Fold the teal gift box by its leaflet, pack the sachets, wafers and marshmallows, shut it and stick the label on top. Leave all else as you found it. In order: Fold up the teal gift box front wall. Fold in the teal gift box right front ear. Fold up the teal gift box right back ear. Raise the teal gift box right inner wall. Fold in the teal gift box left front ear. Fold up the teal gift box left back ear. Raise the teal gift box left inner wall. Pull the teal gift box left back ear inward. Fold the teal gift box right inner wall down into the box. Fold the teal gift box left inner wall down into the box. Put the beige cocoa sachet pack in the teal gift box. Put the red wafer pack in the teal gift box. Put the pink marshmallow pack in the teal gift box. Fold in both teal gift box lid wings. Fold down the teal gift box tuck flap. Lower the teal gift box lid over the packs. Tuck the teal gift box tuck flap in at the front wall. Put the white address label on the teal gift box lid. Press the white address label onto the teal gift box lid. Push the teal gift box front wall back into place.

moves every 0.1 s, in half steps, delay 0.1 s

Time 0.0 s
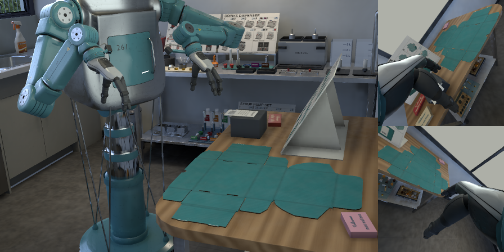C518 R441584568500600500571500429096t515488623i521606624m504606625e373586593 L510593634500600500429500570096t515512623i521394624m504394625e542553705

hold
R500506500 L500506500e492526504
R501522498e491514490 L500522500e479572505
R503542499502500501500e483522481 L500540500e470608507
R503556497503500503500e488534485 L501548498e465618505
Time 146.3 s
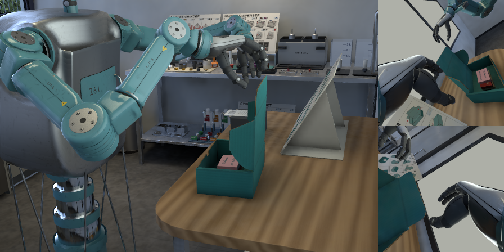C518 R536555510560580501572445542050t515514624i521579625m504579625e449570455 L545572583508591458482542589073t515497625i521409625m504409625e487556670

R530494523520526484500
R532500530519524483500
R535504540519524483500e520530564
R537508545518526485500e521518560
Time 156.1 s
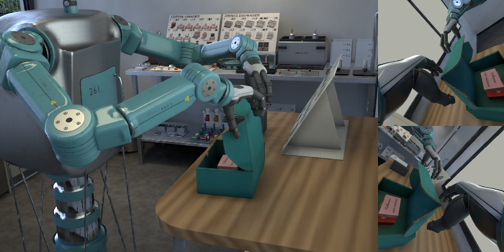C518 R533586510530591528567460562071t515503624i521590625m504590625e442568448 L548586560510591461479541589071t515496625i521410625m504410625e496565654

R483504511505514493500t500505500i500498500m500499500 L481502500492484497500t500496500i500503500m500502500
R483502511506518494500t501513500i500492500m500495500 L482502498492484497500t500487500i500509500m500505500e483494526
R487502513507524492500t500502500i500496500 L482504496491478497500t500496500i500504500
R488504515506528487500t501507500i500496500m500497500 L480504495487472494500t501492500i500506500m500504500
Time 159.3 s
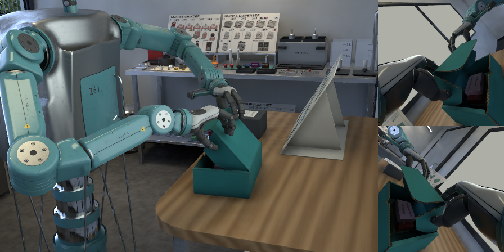C518 R517596517547582533569443544040t514518624i521573626m504573625e422582445 L529600562522578442473562574046t514481624i521421625m504421625e487554670

R526460492493524525500i500504500m500503500 Lt501499500
R525464494495526528500t501498500i500504500m500503500 Li500502500
R522468497495526528500t501494500i500507500m500507500e565476520 Lt501500500
R521472501493524527500t501488500i500511500m500512500 Li500503500
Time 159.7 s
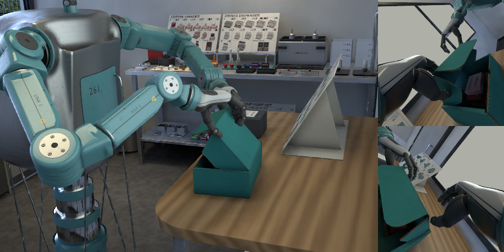C518 R522588515534591522586460532045t514516624i521578626m504576625e433580449 L529600562522579442473562574046t515481624i521420625m504421625e487554670

R514478507493524525500t501487500i500512500m500513500
R505482516493524525500 Lt501500500
R495488526493526527500m500505500 Lt501501500i500503500
R489494532493526527500
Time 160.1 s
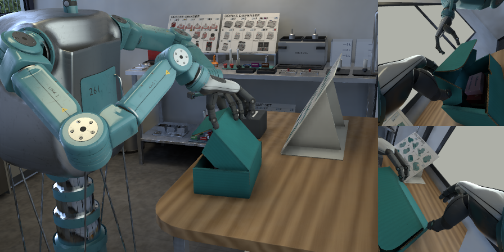C518 R523584517519597513596479517071t515503624i521590626m504590625e446574455 L529600562522579442473562574046t515482624i521421625m504421625e487554670

R488496536493524527500
R488496536493524527500 Li500503500
R485500537495524528500
R483508536495524528500e539470545
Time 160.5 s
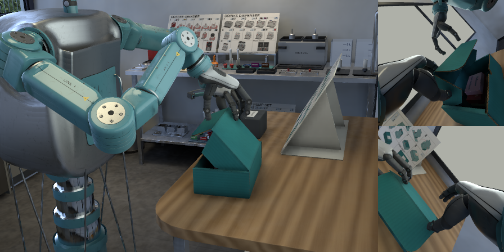C518 R520584524500600507600500498073t515502624i521590626m504591625e458570466 L529600562522579442473562574046t515482624i521421625m504421625e487554670

R482520534493522525500e531464532 Li500503499
R479536529493520519500e521472520
R480544523496514511500t500501500i500501500e511482506 Lt501500500i500504499
R485534512497506497500t500507500i500497500m500498500e501484490 L500500500
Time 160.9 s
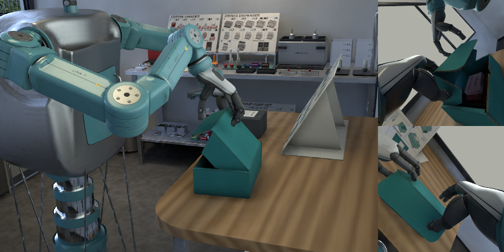C518 R515589531485599503597516482073t515502624i521590626m504591625e464564474 L529600562522579442473562574046t515483624i521421625m504421625e487554670

R492520504496500486500t500502500i500500499m500499500e494490481 Li500503500
R493514502498498482500t500504500i500496500m500495500e491502482
R494514500498498482500t500504500i500495500m500495500e490510486 Lt500501500
R496512501497498484500i500494500m500495500
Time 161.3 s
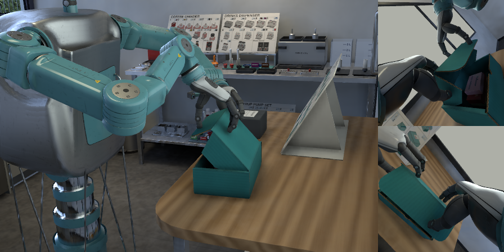C518 R513594532494600501598506481067t515506624i521588625m504588625e464562471 L529600562522579442473562574046t515483624i521422625m504421625e487554670

R500508500498498487500t500505500i500495500m500495500
R500506500498498489500t500501500i500499500m500499500 Lt500499500
R500506500498498489500t500507500i500496500m500499500
R503506499498498489500 Li500501500
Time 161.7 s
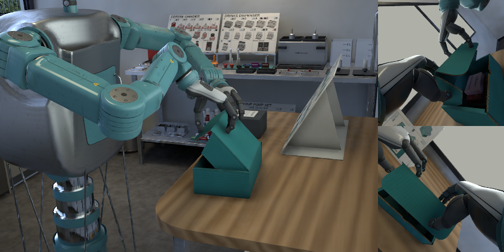C518 R514595532504600499598496483059t515509624i521584625m504584625e462564469 L529600562522579442473562574047t514484624i521423625m504421625e487554670

R503506499499498489500t500507500i500496500m500498500
R501506498499498489500t500506500i500496500m500497500 Li500500501
R501506498498498489500t500506500i500496500
R502506501498496489500t500506500i500495500m500497500 Lt501498500
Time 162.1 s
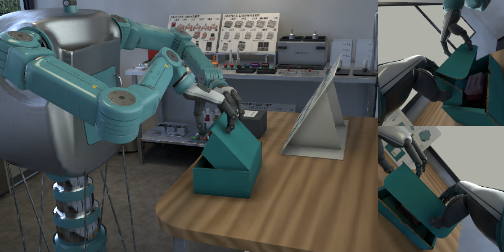C518 R514596532513599498598487484053t515513624i521581625m504582625e461565468 L529600562522579442473562574047t514484624i521422625m504421625e487554670

R503506499499496491500
R501506498499498491500t500506499i500495500m500497500
R500506500498498489500t500506499
R502508501498498489500t500506499i500495500m500498500 Li500500499
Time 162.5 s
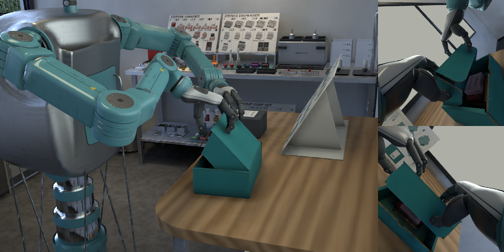C518 R515597532521598497597479486048t515516624i521579625m504579625e460566467 L529600562522579442473562574047t514484624i521422626m504421625e487554670

R503506499499498491500t500506500m500498500
hold
Rt500506500i500495500m500498500 Lt501498500
R500504500t500507499i500495499m500498500 Lt501497500
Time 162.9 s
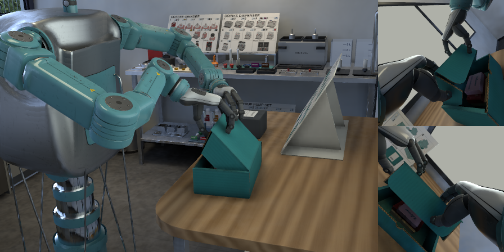C518 R515597532526596497596473488044t515518625i521577625m505576625e459567466 L529600562522579442473562574047t514484624i521422625m504421625e487554670

hold
hold
hold
R496510501499500491500 L503480516t501497500
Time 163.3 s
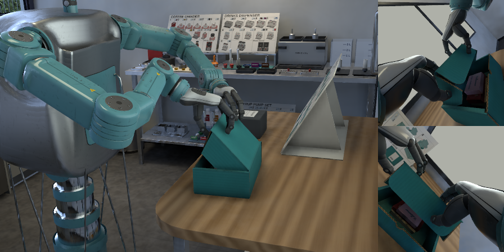C518 R515597532526596497596473488041t515520624i521576625m505575625e459567466 L529600562522579442473562574047t514483624i521422625m504421625e487554670

R491516501496502480500 L507462536t501501500i500496500m500496500
R485522501496500473500e488520498 L508454556t500504500i500495500
R482530502495500471500e484522497 L508454568t500499501i500501501m500500501
R482536502496498469500i500494500m500498500e481530500 L502462579498496499500t500495500i500509500m500508500e443462544
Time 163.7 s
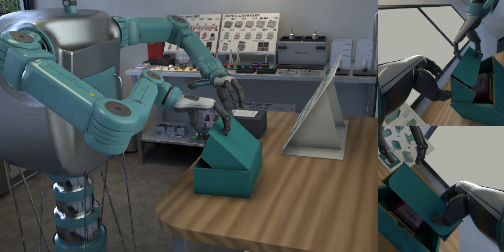C518 R513600532541591495590459488040t515521624i521576625m505575625e457570465 L530592571522578442473562574051t515484624i521419625m504418625e485542674

R480540504496498469500e477534500 L495474589497488497500t500495500i500512500m500512500e418500554
R482540504495498471500e478534503 L486496590493480495500t500495500i500505500m500510500
R484536503496498475500i500496500e482528504 L481510585490474492500t500496500i500504500m500504500
R489530501499498485500t500502500i500498500 L477520579489470490500t500499500i500501500m500499500
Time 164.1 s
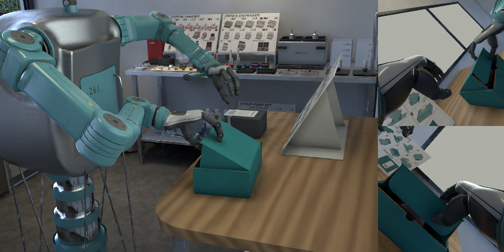C518 R510607533560579493579439491039t515521624i521575625m505574625e453576466 L529588590531575441467566568035t515478625i521428625m504429625e469539684

R493522502500500494500t500501500i500500499m500500499 L478522577489468488500t501491498i500508499m500503499e423504526
R496516501t500499500i500501500m500501500 L477524579489468488500t500499500i500499500m500500501e435496518
R496512499499500504500t500501500i500499500m500499500 L477526579489470488500t500492498i500504499m500503499e449490514
R499506497499496515500t500500499i500499500m500500501e499498497 L479524579489470488500t499503501i500498501m500500501e466482507
